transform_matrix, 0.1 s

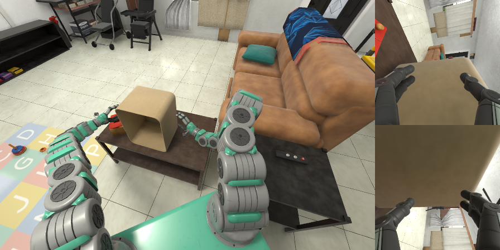R 682 -224 266, 90 44 0, -1 2 100, 90, tips 0 -54 145, 12 53 147, -12 53 147. L 925 167 270, 54 -83 -13, -10 -22 97, 89, tips 0 54 146, 12 -53 147, -12 -53 147. Camera 22 -28 1027, 60 -24 -76, -37 -93 0
right matrix: -0.441 -0.006 0.898 0.682 0.897 0.017 0.441 -0.224 -0.018 1.000 -0.002 0.266; gripper: 0.090; thumb: 0.000 -0.054 0.145; index: 0.012 0.053 0.147; middle: -0.012 0.053 0.147
left matrix: 0.833 -0.100 0.544 0.925 0.515 -0.219 -0.829 0.167 0.202 0.971 -0.131 0.270; gripper: 0.089; thumb: 0.000 0.054 0.146; index: 0.012 -0.053 0.147; middle: -0.012 -0.053 0.147

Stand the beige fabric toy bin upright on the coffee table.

right matrix: -0.467 -0.100 0.878 0.680 0.880 0.042 0.473 -0.211 -0.084 0.994 0.068 0.260
left matrix: 0.807 -0.041 0.589 0.938 0.578 -0.150 -0.802 0.137 0.122 0.988 -0.097 0.262; gripper: 0.090
